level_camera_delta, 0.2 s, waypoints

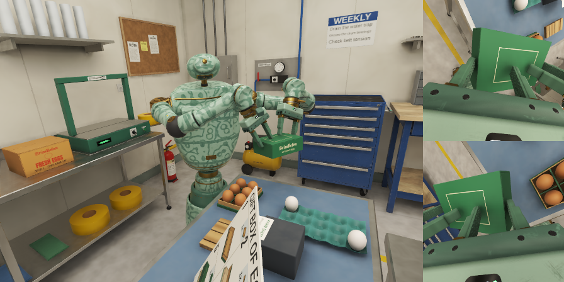R 198 296 874, 45 89 -3, -77 37 -53, 50. L 302 294 932, -23 89 -39, -86 -37 -35, 67. Base. Camera 501, -2 31 95, 100 6 0

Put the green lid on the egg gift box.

R501499502501501499499 L497499501500502501499 B503494504
